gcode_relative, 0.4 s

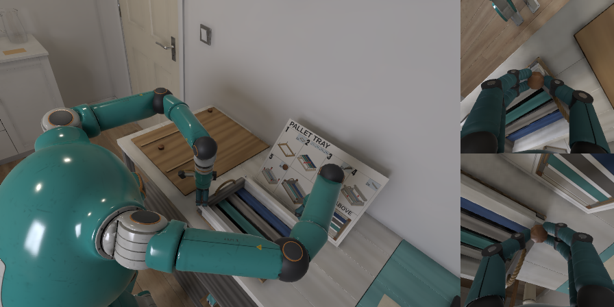R 576 -402 911, -1 -1 -100, 52 -85 1, 16, tips 0 -16 145, 12 17 146, -12 16 146. L 357 -91 912, 0 0 -100, 67 74 0, 17, tips 0 17 145, 12 -16 146, -12 -18 146. Base. Camera -51 -575 1683, 55 51 -66, 74 -67 10

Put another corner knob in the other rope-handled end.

T1 G91 G1 X1.2 Y1.0 Z-0.3 A0.0 B0.0 C0.0 S1.3
T2 G91 G1 X0.9 Y1.2 Z-0.8 A0.0 B0.0 C0.0 S2.2
